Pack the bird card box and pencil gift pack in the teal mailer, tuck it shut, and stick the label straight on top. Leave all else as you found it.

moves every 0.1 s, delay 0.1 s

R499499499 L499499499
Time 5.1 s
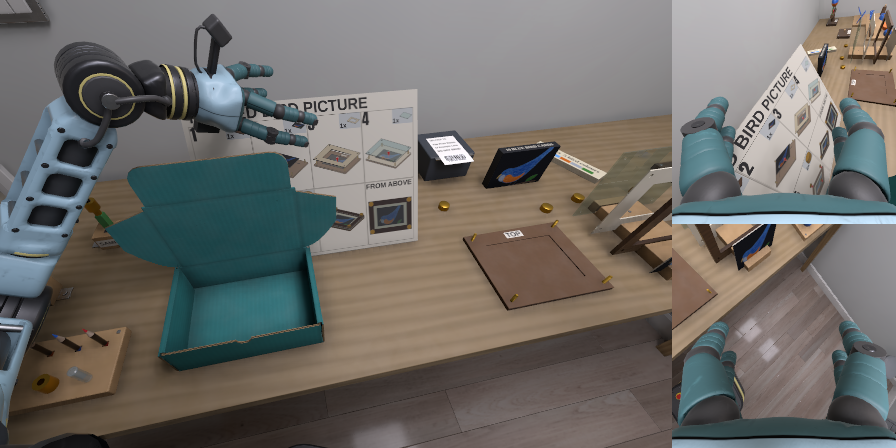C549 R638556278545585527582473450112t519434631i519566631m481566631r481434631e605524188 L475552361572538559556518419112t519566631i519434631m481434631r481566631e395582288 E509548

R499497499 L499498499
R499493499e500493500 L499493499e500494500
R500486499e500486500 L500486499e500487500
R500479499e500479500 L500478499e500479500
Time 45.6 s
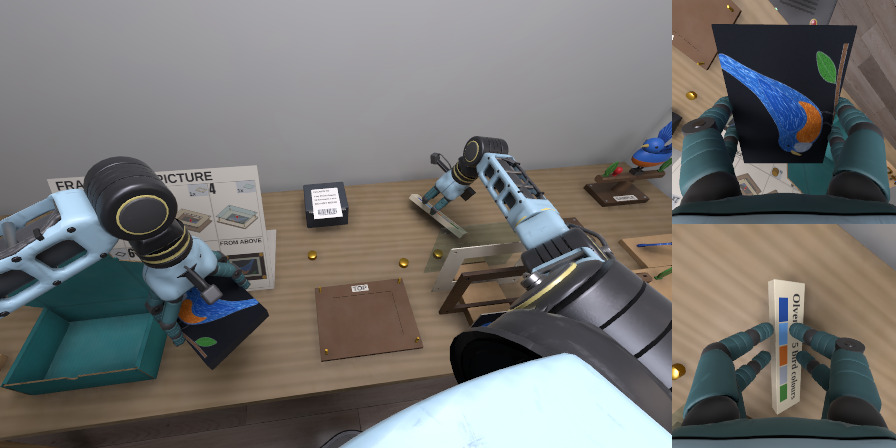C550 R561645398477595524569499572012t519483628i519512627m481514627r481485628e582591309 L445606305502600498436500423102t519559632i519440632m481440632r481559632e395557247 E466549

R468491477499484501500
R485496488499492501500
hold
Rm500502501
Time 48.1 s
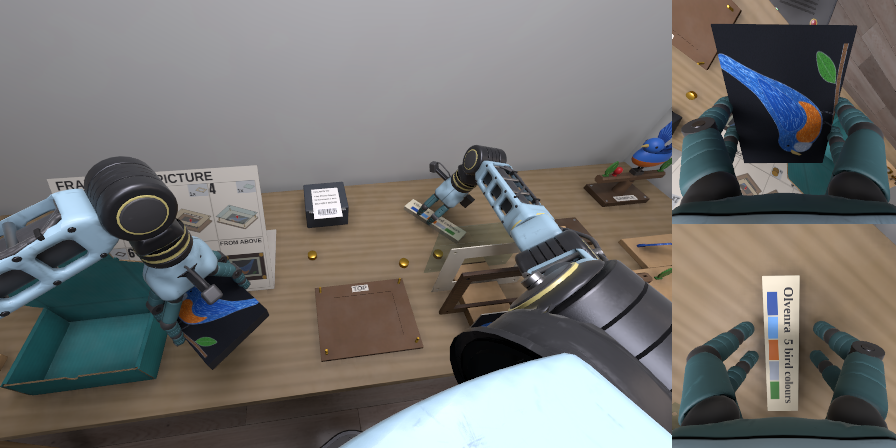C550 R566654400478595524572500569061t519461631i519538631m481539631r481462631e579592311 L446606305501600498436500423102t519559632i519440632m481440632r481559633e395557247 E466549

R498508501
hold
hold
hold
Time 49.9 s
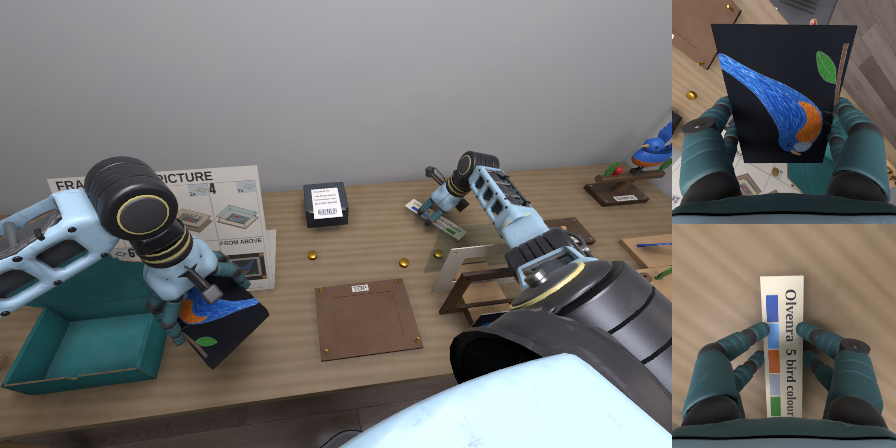C550 R564657401478595523572500569026t519478629i519520629m481527631r481472631e576593312 L446606305501600498436500423102t519559632i519440632m481440632r481559633e395557247 E466549

R485470488500492500500
R471470478500485500500t500502499i500494498m500487497r500515496
R459473470500480500500t500504499i500492497m500485496r500517495
R450478464500475500500t500505499i500490497m500483496r500519495
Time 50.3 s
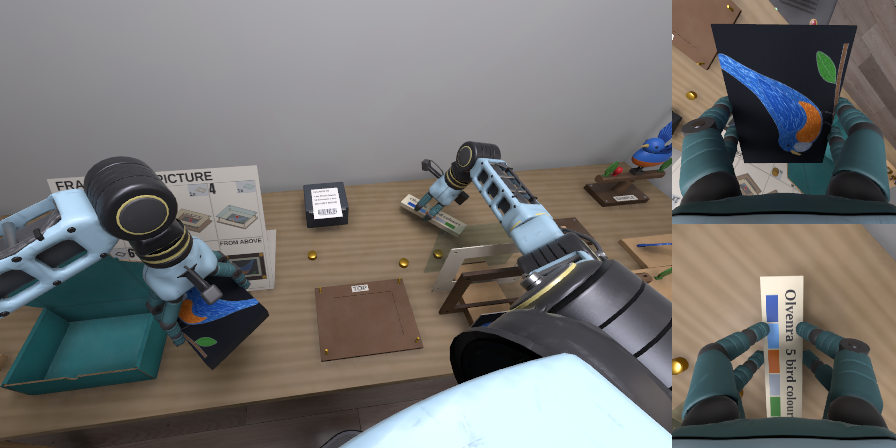C550 R558648397476595521564499577026t519478629i519520629m481527631r481471631e580592310 L445606305501600498436500423102t519559632i519440632m481440632r481559633e395557247 E466549

R445481461499472501500i500489497m500482495r500520495
R443482460499471501500i500489496r500520494
R442482459499471501500e501500498
R442482459499471501500
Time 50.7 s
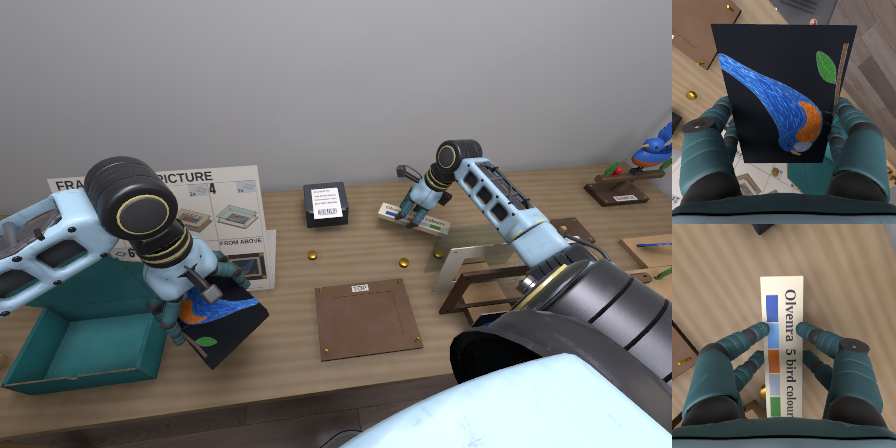C550 R538641383470595512534499594026t519478630i519520629m481527631r481472631e583594305 L446606305501600498436500423102t519559632i519440632m481440632r481559633e395557247 E466549

R442483459499471501500
R442483459499471501500
R442483459499471500500t500506498
R441482460500470501500
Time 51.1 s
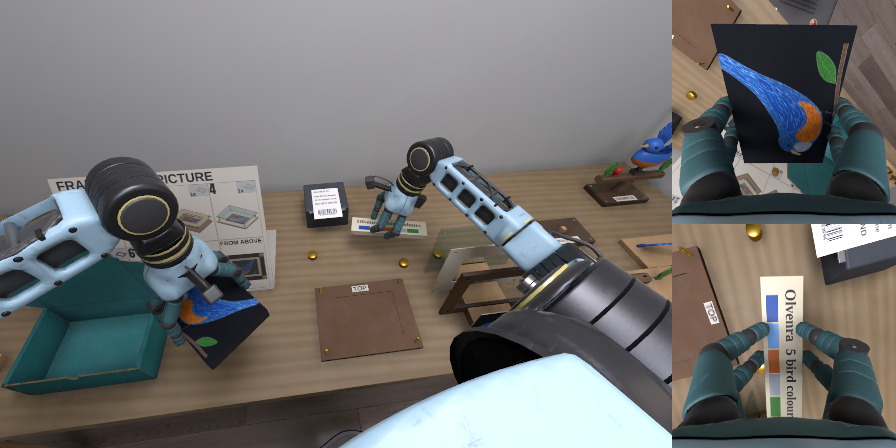C550 R522637371468595503506499600026t519478630i519520629m481527631r481472631e582594306 L446607305501600498436500423102t519559632i519440632m481440632r481559633e395557247 E466549

R441482460500470501500
R441481459500471501500
R442482459499471500500
R444482461499472500500
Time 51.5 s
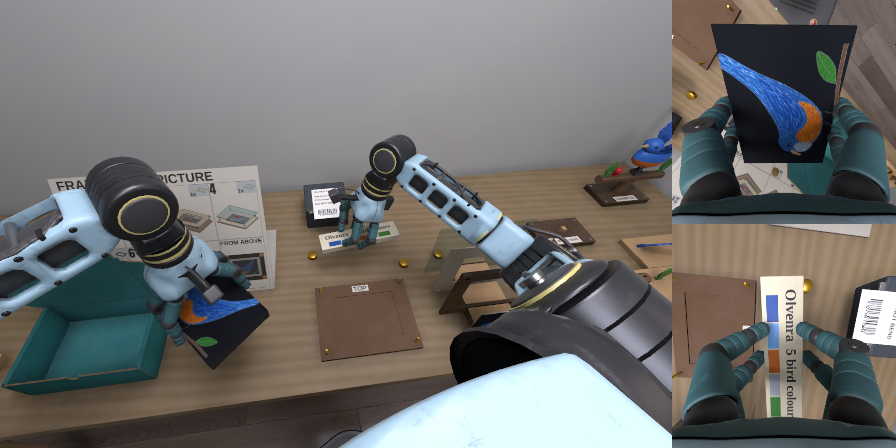C550 R502631358469595492473499596026t519478629i519520629m481527631r481472631e575595310 L446607305501600498436500423102t519559632i519440632m481440632r481559633e395557247 E466549

R447483463499473501500
R457486470500478501500
R468489478500484501500
R482493486
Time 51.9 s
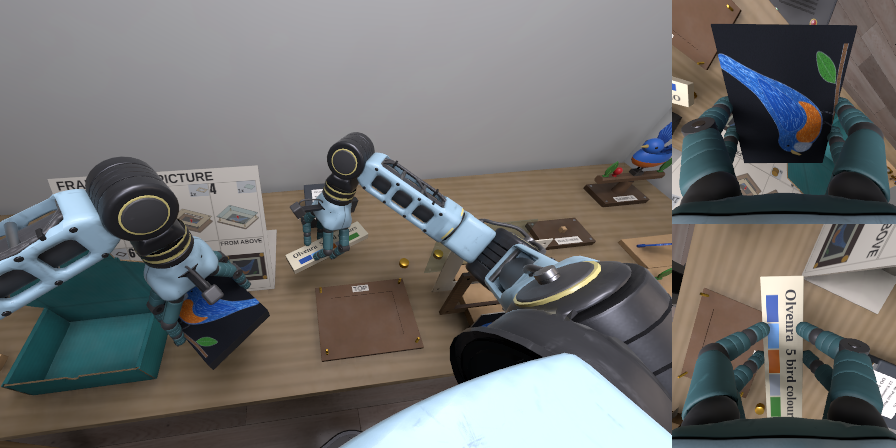C550 R485626346473595483445500584026t519478629i519520629m481527631r481472631e562597317 L446607305501600498436500423102t519559632i519440632m481440632r481559633e396557247 E466549

hold
hold
R499499498500499500500
hold
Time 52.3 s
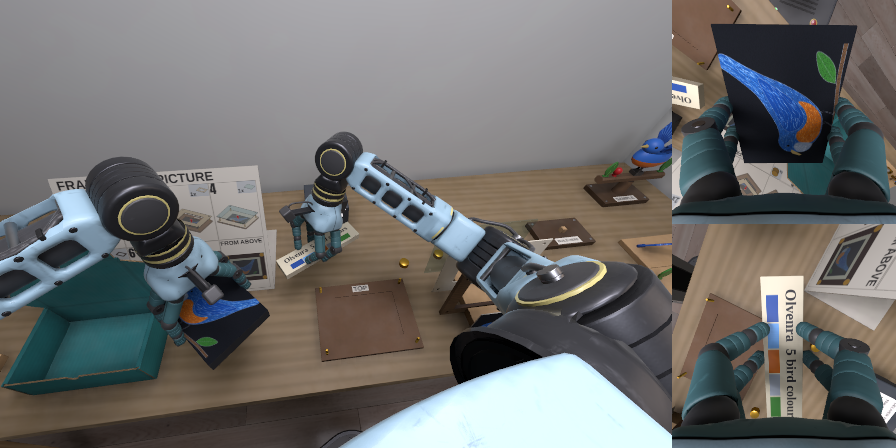C550 R483625344474595481442500582026t519478629i519520629m481527631r481472631e560597317 L446607305501600498436500423102t519559632i519440632m481440632r481559633e395557247 E466549

hold
R500499499
B500502499
B500508496
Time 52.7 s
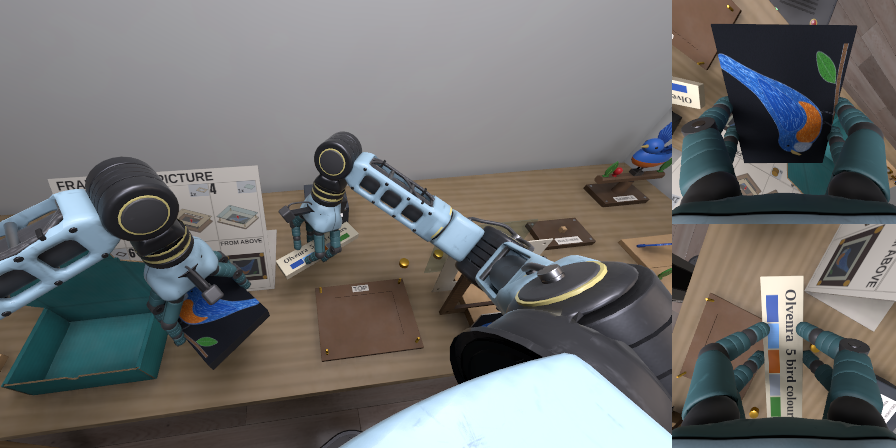C550 R483625344474595481442500581026t519478629i519520629m481527631r481472631e560597317 L446607305501600498436500423102t519559632i519440632m481440632r481559633e396557247 E466549

B501516491
B502525486
B502533481
B502541477
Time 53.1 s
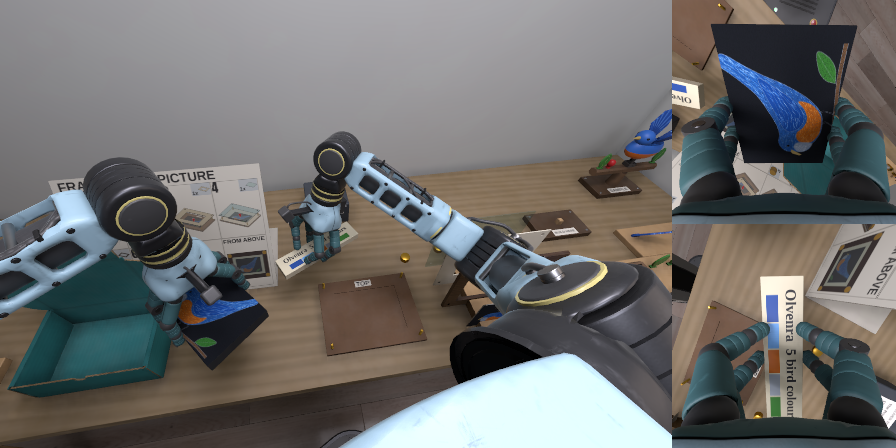C550 R482625344474595481442500581026t519478629i519520629m481527631r481472631e559597317 L445607304501600498436499423102t519559632i519440632m481440632r481559633e394557246 E466549

B503547474
Lr500479503 B504553470
B505558467
L499500499 B505562465
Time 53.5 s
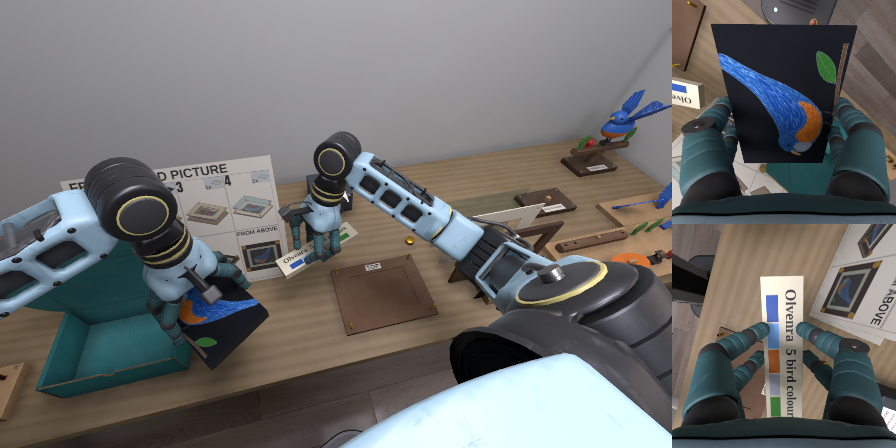C550 R482625344474595481442500581026t519478629i519520629m481527631r481472631e559597317 L445606305501600498436499423102t519559632i519440632m481440632r481559633e395557247 E466549

B505565463
B505567462
B505568461
B506569461
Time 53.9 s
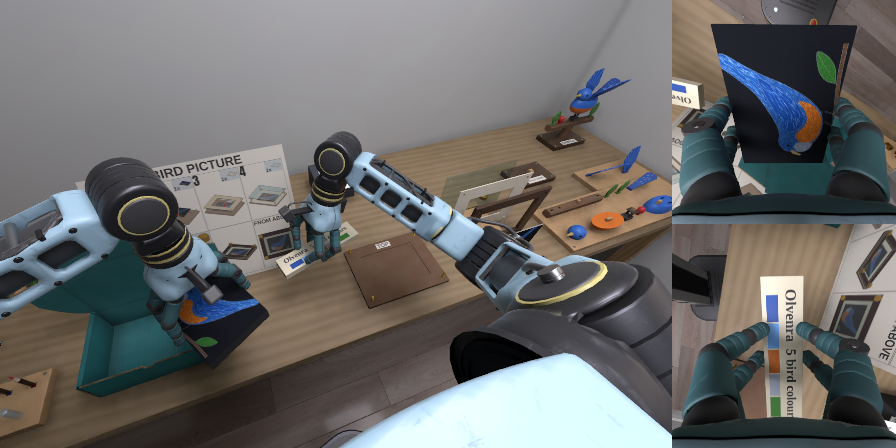C550 R483625344474595481442500581026t519478629i519520629m481527631r481472631e560597317 L446607305501600498436500423102t519559632i519440632m481440632r481559633e395557248 E466549

B506568462
B505565463
B504562465
B504558467
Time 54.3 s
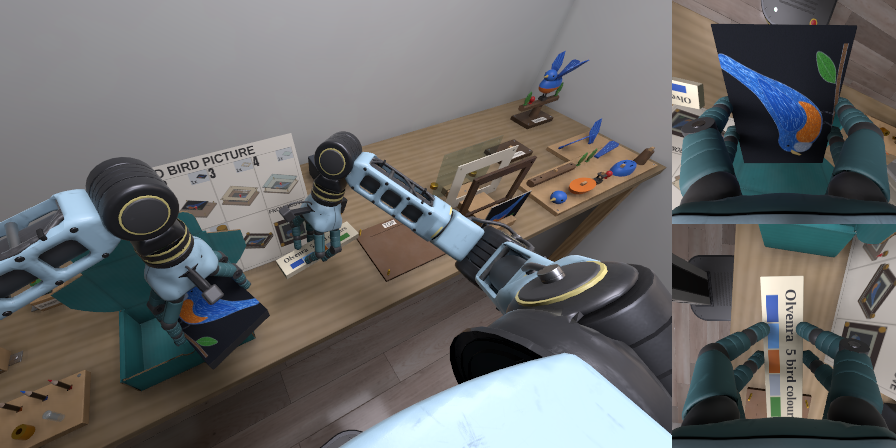C550 R483625345474595481442500581026t519478629i519520629m481527631r481472631e562597320 L446607305502600498436500423102t519559632i519440632m481440632r481559633e399557248 E466549

B504553470
B504547473
B503541477
B502533481
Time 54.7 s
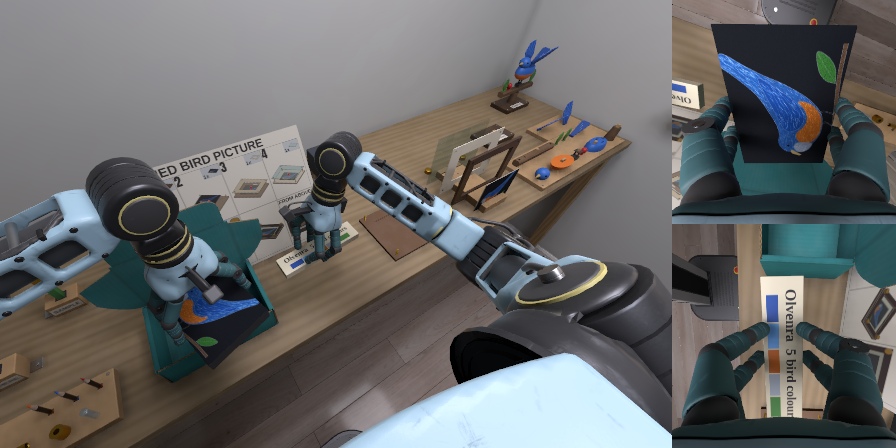C550 R483625345474595481442500581026t519478629i519520629m481527631r481472631e561597318 L446607305502600498436500423102t519559632i519440632m481440632r481559633e396557248 E466549

B501525486
B501517490
B500508495
hold
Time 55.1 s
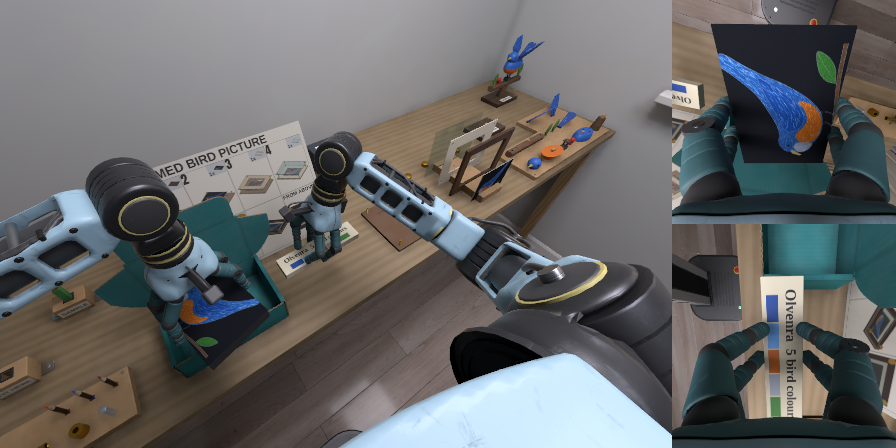C550 R483625345474595482442500581026t519478629i519520629m481527631r481472631e561597318 L446607305502600498436500423102t519559632i519440632m481440632r481559633e397557248 E466549

hold
hold
hold
hold
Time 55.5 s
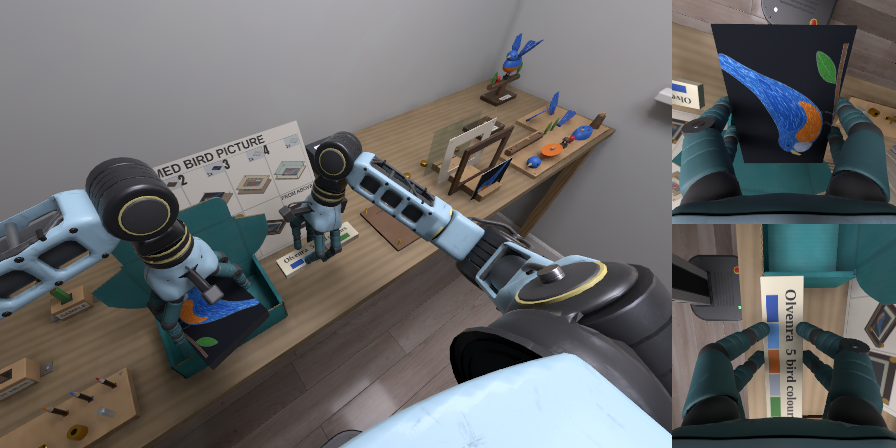C550 R483625344474595481442500581026t519478629i519520629m481527631r481472631e560597317 L446607305501600498436499423102t519559632i519440632m481440632r481559633e395557247 E466549

L500503497500496500500
L501506496500491500500
L503512495500483500500
L503517495500475500500
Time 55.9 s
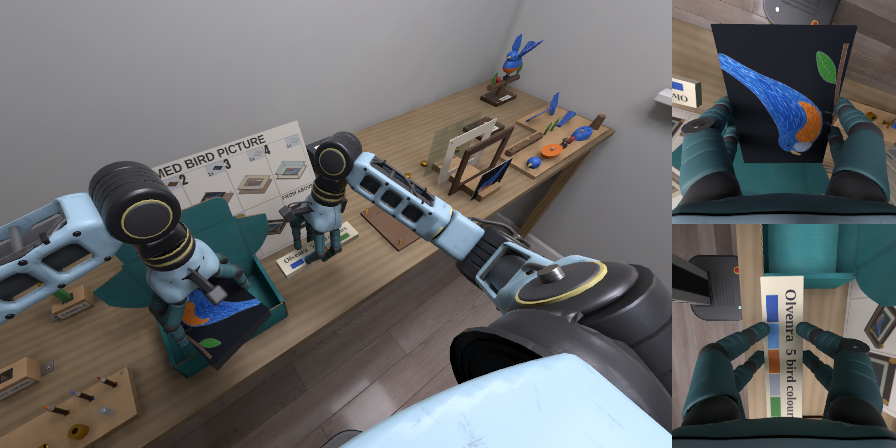C550 R483625344474595481442500581026t519478629i519520629m481527631r481472631e560597317 L446609304502600498443499418102t519559632i519440632m481440632r481559633e395558247 E466549

L502522496501470501500
L500524498501467501500
L497524501501467501500
L495524505500466500500
